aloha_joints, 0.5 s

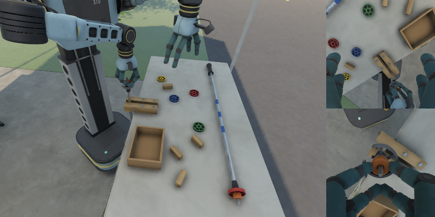R joints 103 17 -109 115 -85 71 -156, 344 -3 930, 0 0 -100, 33 94 0, 19, tips 18 -18 131, 19 18 132, -19 5 127, -19 -5 127. L joints 113 13 -102 58 -68 96 -46, 562 79 1117, 0 0 -100, 0 -100 0, 112, tips 19 66 131, 19 -66 131, -19 -66 131, -19 66 131. Torso joints 706. Base. Camera 880 -406 1399, -45 57 -69, 75 66 6
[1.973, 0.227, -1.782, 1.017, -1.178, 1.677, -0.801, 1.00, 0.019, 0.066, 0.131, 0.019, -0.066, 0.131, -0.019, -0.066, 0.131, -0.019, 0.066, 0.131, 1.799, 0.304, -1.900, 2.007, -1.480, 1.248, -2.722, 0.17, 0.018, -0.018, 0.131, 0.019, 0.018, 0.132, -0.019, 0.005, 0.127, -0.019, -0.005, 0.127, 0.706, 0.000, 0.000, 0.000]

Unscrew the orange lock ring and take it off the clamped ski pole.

[1.972, 0.227, -1.782, 1.016, -1.178, 1.677, -0.801, 1.00, 0.019, 0.066, 0.131, 0.019, -0.066, 0.131, -0.019, -0.066, 0.131, -0.019, 0.066, 0.131, 1.810, 0.325, -1.910, 2.038, -1.481, 1.238, -2.326, 0.25, 0.018, -0.023, 0.131, 0.019, 0.024, 0.132, -0.019, 0.011, 0.128, -0.019, -0.011, 0.128, 0.706, 0.000, 0.000, 0.000]
